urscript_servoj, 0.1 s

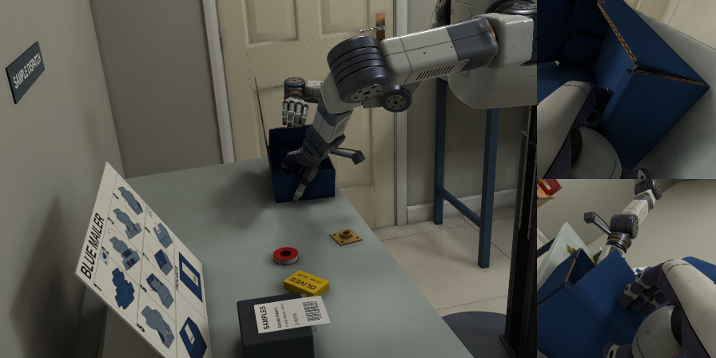R joints 23 31 1 69 108 -99 -104, 517 -262 899, 21 68 -71, -22 74 64, 44, tips 15 16 124, 21 73 124, 4 78 125, -12 78 122, -27 80 109. L joints 89 18 -129 97 22 -21 38, 530 -26 821, 46 4 -89, -5 100 2, 58, tips 15 -11 125, 21 -84 125, 4 -83 125, -13 -83 122, -27 -86 109. Torso joints 724. Base. Camera 513 1348 1440, 6 -92 -39, -100 -2 -9
servoj([0.3973, 0.5389, 0.0121, 1.2129, 1.8928, -1.7344, -1.8181]) # right
rq_move(137) # right
set_thumb([0.015, 0.016, 0.124]) # right
set_index([0.021, 0.073, 0.124]) # right
set_middle([0.004, 0.078, 0.125]) # right
set_ring([-0.012, 0.078, 0.122]) # right
set_little([-0.027, 0.080, 0.109]) # right
servoj([1.5458, 0.3160, -2.2466, 1.6973, 0.3807, -0.3709, 0.6578]) # left
rq_move(102) # left
set_thumb([0.015, -0.011, 0.125]) # left
set_index([0.021, -0.084, 0.125]) # left
set_middle([0.004, -0.083, 0.125]) # left
set_ring([-0.013, -0.083, 0.122]) # left
set_little([-0.027, -0.086, 0.109]) # left
set_torso([0.724])
set_base([0.000, 0.000, 0.0000])

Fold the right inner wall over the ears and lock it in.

servoj([0.3682, 0.5231, -0.0137, 1.3076, 1.8126, -1.6492, -1.8060]) # right
rq_move(128) # right
set_index([0.021, 0.080, 0.126]) # right
set_middle([0.004, 0.077, 0.125]) # right
set_little([-0.027, 0.081, 0.109]) # right
servoj([1.5467, 0.2946, -2.2744, 1.6803, 0.4007, -0.3690, 0.6517]) # left
rq_move(107) # left
set_thumb([0.014, -0.011, 0.125]) # left
set_index([0.025, -0.079, 0.126]) # left
set_ring([-0.013, -0.084, 0.122]) # left
set_little([-0.028, -0.085, 0.109]) # left
set_base([0.000, 0.000, 0.0004])
